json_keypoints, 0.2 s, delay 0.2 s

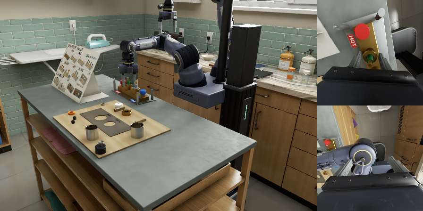R 371 70 346, 0 0 -100, 0 -100 0, 110. L 340 403 63, 0 0 -100, -41 -91 0, 52. Base. Camera -947 1272 563, 70 -60 -38, -65 -76 1
{"right": {"points": [371.0, 69.9, 466.5, 370.8, 134.7, 346.4, 370.8, 4.7, 346.6]}, "left": {"points": [339.9, 402.8, 182.9, 325.7, 370.2, 62.9, 354.9, 435.5, 63.0]}, "base": [0.0, 0.0, 0.000]}

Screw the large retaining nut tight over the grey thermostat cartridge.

{"right": {"points": [371.1, 69.7, 466.4, 370.8, 134.6, 346.3, 370.8, 4.6, 346.4]}, "left": {"points": [339.0, 403.0, 199.8, 325.1, 370.0, 79.8, 353.3, 435.7, 79.8]}, "base": [0.1, 0.0, 0.000]}
